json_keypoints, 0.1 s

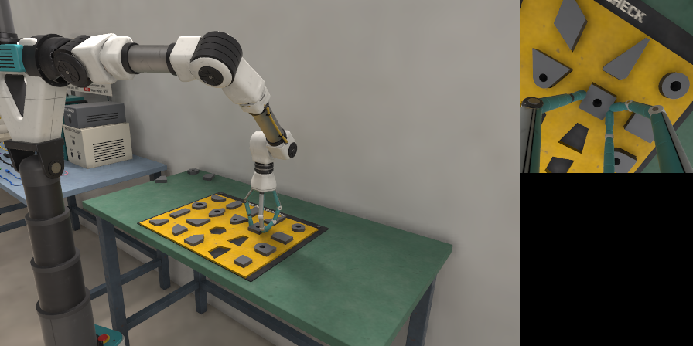R 283 -618 20, 1 2 -100, -34 -94 -2, 34, tips 0 -47 199, 6 10 196, -5 10 196. Base. Camera -748 -984 572, 89 33 -31, 34 -94 0
{"arm": {"points": [281.9, -620.8, 139.7, 291.7, -593.0, 20.3, 273.5, -643.5, 19.1], "thumb": [0.0, -47.0, 199.1], "index": [5.9, 9.9, 195.7], "middle": [-5.5, 9.9, 195.8]}, "base": [0.0, 0.0, 0.000]}

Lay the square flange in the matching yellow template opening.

{"arm": {"points": [281.7, -620.6, 141.0, 289.2, -599.3, 21.5, 275.7, -636.6, 20.6], "thumb": [0.0, -39.9, 198.6], "index": [3.9, 5.9, 195.2], "middle": [-3.5, 5.9, 195.3]}, "base": [0.0, 0.1, 0.000]}
